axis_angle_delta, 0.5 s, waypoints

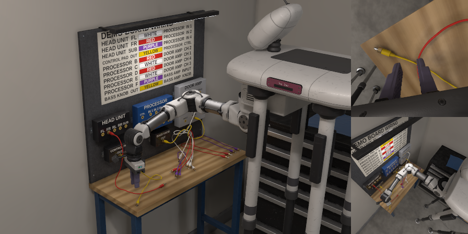R 607 338 75, 0 1 -100, 97 -26 0, 26. Camera -781 1483 1117, 65 -66 -38, -71 -71 0

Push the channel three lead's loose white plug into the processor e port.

position: -1.7 -3.3 4.3; rotation: -0.62 0.79 0.00 0.1
